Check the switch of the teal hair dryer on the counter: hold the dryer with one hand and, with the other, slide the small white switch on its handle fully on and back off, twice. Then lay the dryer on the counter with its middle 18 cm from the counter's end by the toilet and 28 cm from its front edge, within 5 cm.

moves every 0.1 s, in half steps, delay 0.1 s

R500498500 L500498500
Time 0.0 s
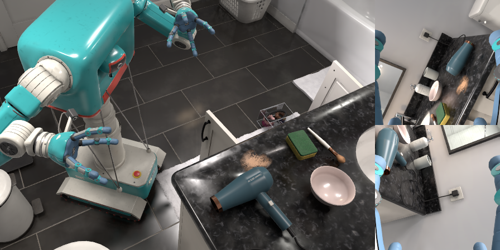C551 R458664357599507484489459409126t500427623i572500623m500572623r428500623e349706370 L509661472518507402405528484126t500573623i573500623m500427623r427500623e504721558

Rt500497499i503500499m500503499r497500499
Rt500488494i513500494m500513494r487500494
Rt500477485i524500485m500524485r476500485
Rt500473479i528500479m500528479r472500479
Rt500479481i522500480m500522480r478500480
hold
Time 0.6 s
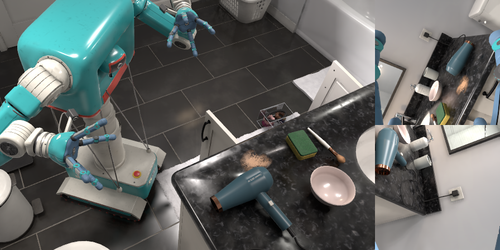C551 R458664357599507485489459409126t500403607i596500609m500596609r404500609e349706370 L509662472518507402405528484126t500573623i573500623m500427623r427500623e504721558

Rt500495495
hold
Rt500496496
Rt500498497
hold
Li502500499r498500499
Li508500496r492500496
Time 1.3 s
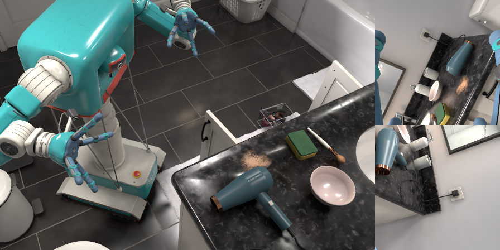C551 R458664357599507485489459409126t500396600i604500600m500604600r396500600e349706370 L509662472518507402405528484126t500573623i573500623m500427623r427500623e504721558

Li514500492r486500492
Li519500488r481500488
Li516500489r484500489
Li511500492r489500492
Li506500495r494500495
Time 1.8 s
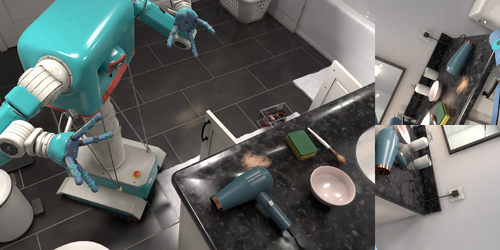C551 R458664357599507485489459409126t500397601i604500600m500604600r396500600e349706370 L509662472518507402405528484126t500573623i590500613m500427623r410500613e504721558

Li502500498r498500498
Rt500499499i500500501m500500501r500500501 Lt500499500i502500499m500501500r498500499
R506500501t500505505i491500509m500491509r509500509e487478499 Lt500491500m500509500
R519506502t500510508i487500511m500487511r513500511e480458495 Lt500488500m500512500
R542518504t500510508i487500510m500487510r513500510e505464480 Lt500489500m500511500
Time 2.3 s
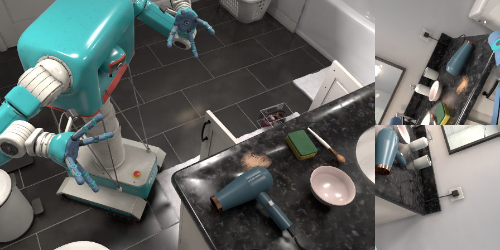C551 R458664357599507485489459409126t500397601i601500604m500601604r399500604e348704370 L509662472518507402405528484126t500570623i597500608m500430623r403500608e505722558

R567530506t500504502i488500508m500488508r512500508e541492462 Lt500492500m500511500
R584538507t500497495i491500506m500491506r509500506 Lt500494500m500511500
R592540506t500497495i497500501m500497501r503500501 Lt500495500m500511500
R589538507t500505502i497500502m500497502r503500502 Lt500495500m500511500
R590538510 L497496501t500494500m500511500
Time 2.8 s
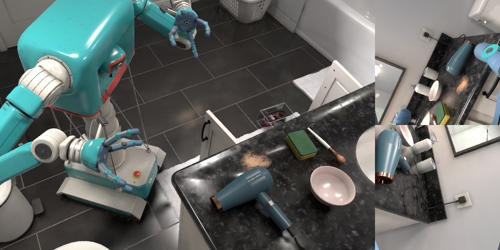C551 R477673359599507484489459409126t500407610i585500615m500585615r415500615e360703360 L509662472518507402405528484095t500556624i596500608m500448623r404500608e504721558

R589540507 Lt500493500m500511500
R589540507501500503500t500504503 Lt500492500m500512500
R581534510503504508500t500503503 Lt500492500m500512500
R573526513505508513500t500499500i498500501m500498501r502500501 Lt500492500m500512500
R564518514508512521500t500504502i491500505m500491505r509500505 Lt500491500m500513500
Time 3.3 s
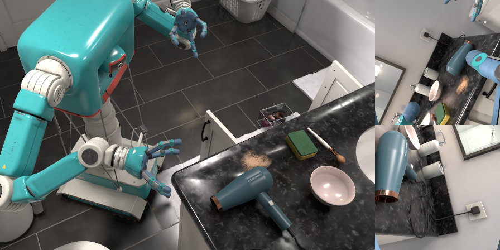C551 R501684361598509483488459409126t500414615i584500616m500584616r416500616e386711354 L509661472518507402405528484069t500546624i596500608m500463624r404500608e505721558

R555512514510516526500t500502501i500500501m500500501r500500501 Lt500488500m500513500
R550508516511518529500i502500499m500502499r498500499 Lt500487499m500513499
R550506516510518531500 Lt500487499
R550506516510518531500 Lt500487500
R550506516511518529500 Lt500488500m500505500
